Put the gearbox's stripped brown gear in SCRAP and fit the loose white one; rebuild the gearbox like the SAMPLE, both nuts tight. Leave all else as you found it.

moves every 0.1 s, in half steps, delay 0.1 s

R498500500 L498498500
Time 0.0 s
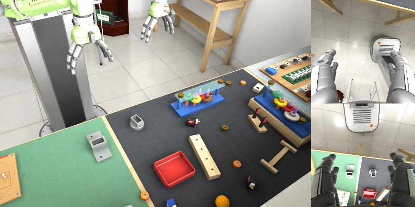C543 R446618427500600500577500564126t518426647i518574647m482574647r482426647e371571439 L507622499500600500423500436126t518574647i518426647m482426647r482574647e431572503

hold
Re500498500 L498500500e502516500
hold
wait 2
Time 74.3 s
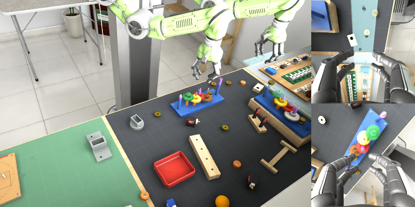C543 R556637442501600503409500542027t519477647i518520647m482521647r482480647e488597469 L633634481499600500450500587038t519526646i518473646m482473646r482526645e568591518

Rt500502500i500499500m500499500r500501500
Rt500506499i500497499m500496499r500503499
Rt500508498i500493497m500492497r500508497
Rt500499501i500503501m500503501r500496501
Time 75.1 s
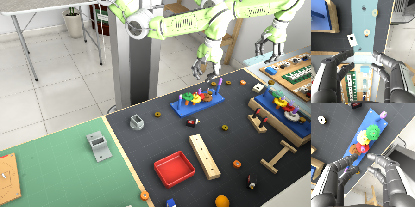C543 R556637442501600503409500542021t519481646i518518647m482519646r482482646e488597469 L633634481499600500450500587038t519526646i518473646m482473646r482526645e568591518

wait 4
R498516500500498500500
R498534500
R498536500
R498526500500500498500
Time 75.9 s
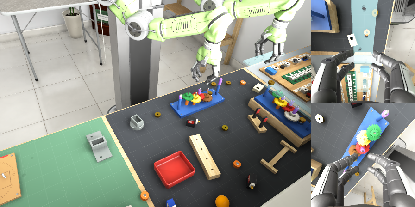C543 R556641442501600503409499541021t519481646i518519647m482519647r482481646e487599469 L633634481500600500450500587038t519526646i518473646m482473646r482526645e568591518

R496514501
R496504501
hold
hold
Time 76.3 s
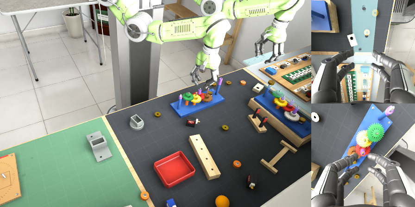C543 R556645442501600503409500541021t519481646i518519647m482519647r482481646e486601469 L633634481500600500450500587038t519526646i518473646m482473646r482526645e568591518

hold
R498512500
R498526500
R498530500
R498526500t500502500i500497500m500497500r500502500
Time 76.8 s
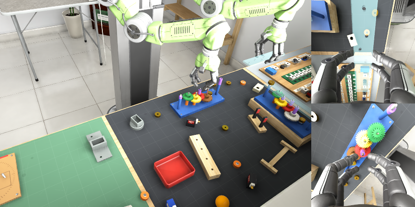C543 R556648442501600503409500541021t519481646i518519647m482519647r482481646e486601469 L633634481499600500450500587038t519526646i518473646m482473646r482526645e568591518

R498518500t500504500i500495500m500495500r500504500
R498510500i500495500m500495500r500504500
Rt500504500i500495500m500495500r500504500
R496500501t500504500i500496500m500495500r500504500
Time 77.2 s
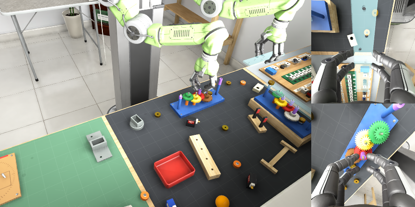C543 R557652442501600503409500541014t519485646i518515647m482515647r482484646e486603470 L633634481500600500450500587038t519526646i518473646m482473646r482526645e568591518

Rt500504500r500504500
Rt500501499i500496498m500497498r500503499
R498496500t500504498i500490496m500493497r500507497
R498476500t500507497i500486494m500489495r500510495
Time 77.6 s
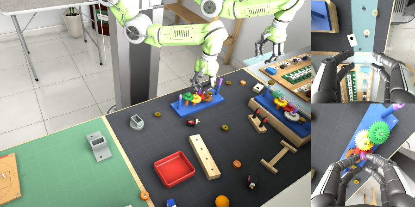C543 R556652442501600503409500542009t519487646i518512647m482510646r482489646e486603470 L633634481499600500450500587038t519526646i518473646m482473646r482526645e568591518

R498454500t500508497
R498436500t500509497i500487495m500492497r500507497
R496430499500502500500m500493497
R486444492500506500500
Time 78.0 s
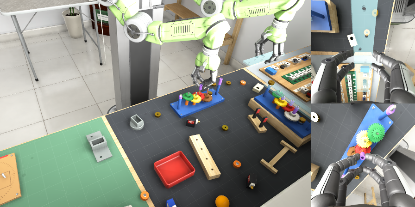C543 R556644442502600503409500542007t519488646i518511646m482505644r482493644e486600469 L633634481499600500450500587038t519526646i518473646m482473646r482526645e568591518

R473468482502512500500
R454494467502520502500
R438510456500528502500e464498500 Le502502500
R431518451500532500500
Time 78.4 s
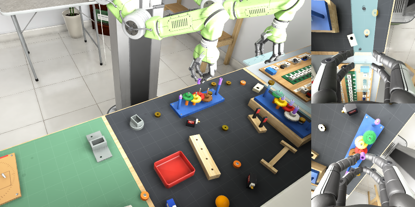C543 R551636437502600503413500550007t519488646i518511646m482505644r482493644e484597469 L633634481499600500450500587038t519526646i518473646m482473646r482526645e568591518

R431518451500532500500
R444512461498524500500
R463508474498516500500
R481504487500510502500
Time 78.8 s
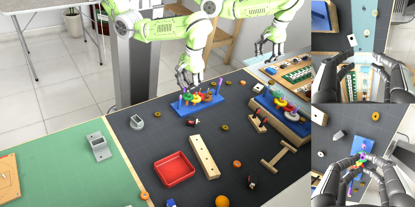C543 R537640427503600503426500567007t519488646i518511646m482505644r482493644e476599469 L632634481499600500450500587038t519526646i518473646m482473646r482526645e568591518

R491502497500504502500
hold
hold
R498504500
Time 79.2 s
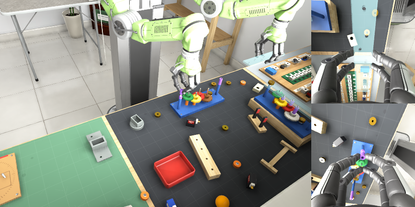C543 R535641426503600503429500571007t519488646i518511646m482505644r482493644e475599469 L633634481499600500450500587038t519526646i518473646m482473646r482526645e568591518

R498512500
R496514503
R498514502t500506497i500490496m500495498r500505498
R498510500t500502499i500497499m500498499r500502499
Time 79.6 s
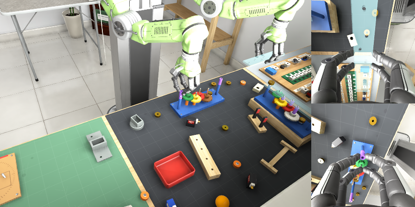C543 R535643426502600503429500570007t519488646i518511646m482505644r482493644e475600470 L633634481500600500450500587038t519526646i518473646m482473646r482526645e568591518

R498506500t500499500i500501500m500501500r500499500
R498502500t500499500m500501500r500499500
Rt500498500i500502500m500502500r500498500
Rt500498500i500502500m500502500r500498500
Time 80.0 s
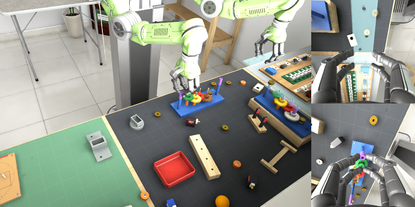C543 R535645426502600503429500570010t519486646i518513647m482506644r482492644e474600470 L633634481500600500450500587038t519526646i518473646m482473646r482526645e568591518

Rt500495500i500506500m500507501r500494501
Rt500496500m500509501r500493501
Rm500509502r500493502
R498496502t500499500i500502500m500507501r500494501
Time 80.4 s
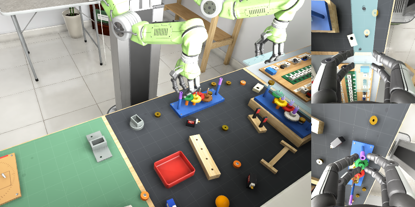C543 R535645426502600503429500570019t519482646i518517647m482512645r482487645e474600470 L633634481500600500450500587038t519526646i518473646m482473646r482526645e568591518

R498480502t500495500i500505500m500508501r500492501
R498466502500498500500
R505472507500492498500
R513490516502484498500m500502500
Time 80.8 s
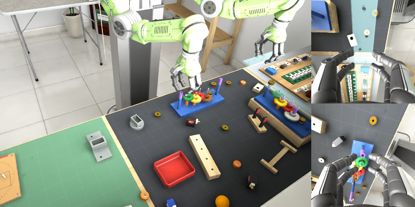C543 R535641426503600503429500570028t519478646i518522647m482521646r482478646e475599470 L633634481500600500450500587038t519526646i518473646m482473646r482526645e568591518

R525506526505474495500
R532518533507468495500
R527518528508472497500
R518512519506480497500
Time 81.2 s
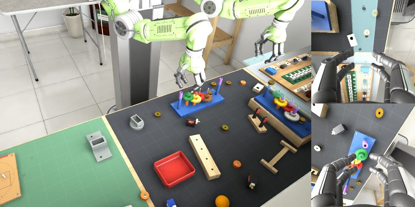C543 R541642431504600506417500556031t519476646i518523647m482523646r482477646e477599469 L632634481500600500450500587038t519526646i518473646m482473646r482526645e568591518

R508506511502488498500
hold
hold
hold
